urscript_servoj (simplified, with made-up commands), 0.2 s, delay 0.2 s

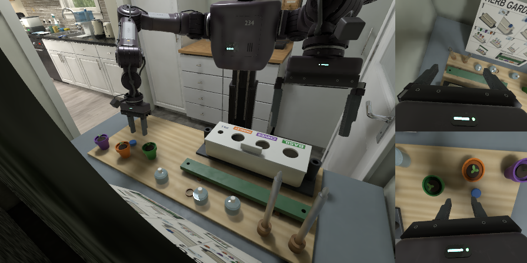R joints 111 54 -124 94 -63 4 -48, 547 -321 95, 18 0 -98, -4 -100 -1, 48. L joints 122 28 -114 65 -72 13 -52, 697 229 326, 45 1 -89, 1 -100 0, 110. Torso joints 762. Base. Camera 1050 148 549, -74 -31 -60, -34 94 -6
right: servoj([1.9330, 0.9376, -2.1726, 1.6476, -1.1042, 0.0662, -0.8343])
right: rq_move(144)
left: servoj([2.1276, 0.4955, -1.9865, 1.1377, -1.2597, 0.2183, -0.9016])
left: rq_move(0)
set_torso([0.762])
set_base([0.000, 0.000, 0.0000])

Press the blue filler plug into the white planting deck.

right: servoj([1.9045, 0.9906, -2.2001, 1.5781, -1.0874, 0.0541, -0.7970])
set_base([0.000, 0.000, -0.0002])
